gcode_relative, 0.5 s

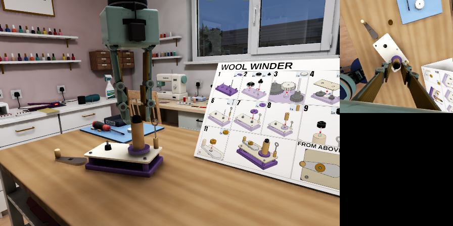R 635 54 151, 0 0 -100, 83 -55 0, 36. Base. Camera 208 -296 270, 84 49 -22, 50 -87 -4

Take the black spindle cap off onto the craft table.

G91 G1 X0.0 Y0.0 Z0.0 A0.0 B0.0 C0.0 S0.1
